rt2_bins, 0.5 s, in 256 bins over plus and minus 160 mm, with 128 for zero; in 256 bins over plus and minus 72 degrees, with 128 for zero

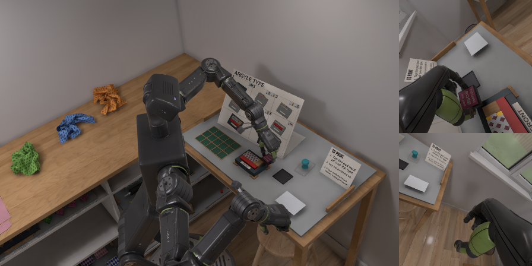R 338 -404 312, 0 0 -100, 97 25 0, 26, tips 15 18 124, 15 75 126, 7 43 74, -10 40 66, -21 39 59. L 462 100 90, -1 0 -100, -51 86 1, 25, tips 14 -19 124, 17 -73 125, 7 -45 62, -11 -43 56, -22 -41 51. Base. Camera 107 -1128 1438, 4 74 -67, 98 -15 -11

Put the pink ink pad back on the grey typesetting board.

0 128 127 128 128 128 128 186 128 128 128 128 128 128 128 128 128 128 128 128 128 128 128 163 89 99 128 128 128 229 128 128 128 128 128 128 128 128 128 128 128 128 128 128 128 128 128 128
